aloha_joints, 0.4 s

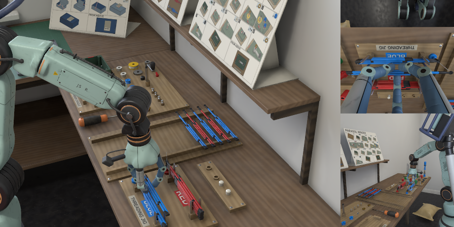R joints 28 -8 114 9 59 -92, 358 -151 83, 6 0 -100, 49 87 3, 16, tips 0 -14 146, 11 5 145, -19 11 147. Torso joints 25. Base. Camera 73 -1149 952, 29 80 -53, 93 -36 -4
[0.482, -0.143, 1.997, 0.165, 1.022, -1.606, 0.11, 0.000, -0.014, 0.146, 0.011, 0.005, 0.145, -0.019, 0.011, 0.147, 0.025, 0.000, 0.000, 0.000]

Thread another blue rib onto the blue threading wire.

[0.480, -0.137, 2.009, 0.166, 1.003, -1.606, 0.00, 0.000, -0.011, 0.145, 0.007, 0.005, 0.143, -0.010, 0.005, 0.144, 0.025, 0.000, 0.000, 0.000]
